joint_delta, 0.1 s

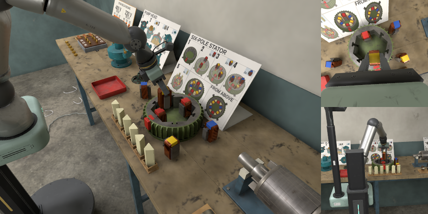R joints 51 26 28 100 -11 33 -6, 575 -267 203, 40 -9 -91, -24 -97 0, 30. Torso joints 490. Camera 222 -854 656, 39 68 -62, 86 -52 -3

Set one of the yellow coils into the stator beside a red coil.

R422532401456458491649490
